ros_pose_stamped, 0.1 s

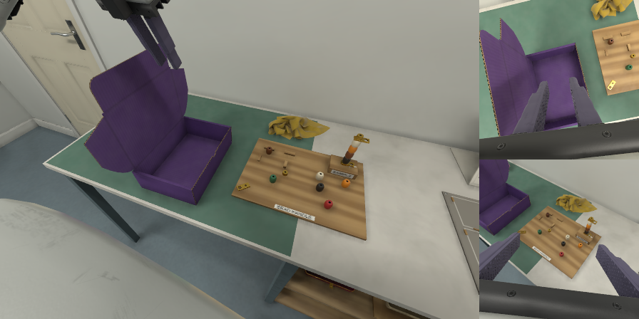R 396 -168 428, 57 52 -64, 61 -78 -9, 128. L 500 407 372, 38 1 -93, 3 -100 0, 35. Base. Head 27 47. Camera 141 36 555, 61 31 -73, 45 -89 0
right_pose: {position: {x: 0.3965, y: -0.1681, z: 0.4278}, orientation: {x: -0.861, y: -0.275, z: -0.388, w: 0.179}}
right_gripper: {position: 0.1280}
left_pose: {position: {x: 0.5002, y: 0.4069, z: 0.3720}, orientation: {x: -0.981, y: -0.013, z: -0.193, w: 0.003}}
left_gripper: {position: 0.0349}
base: {forward: 0.0000, left: 0.0000, turn_left: 0.000}
head: {pan: 0.470, tilt: 0.820}

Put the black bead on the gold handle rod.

left_pose: {position: {x: 0.5103, y: 0.3629, z: 0.3440}, orientation: {x: -0.981, y: -0.005, z: -0.195, w: -0.002}}
head: {pan: 0.468, tilt: 0.820}
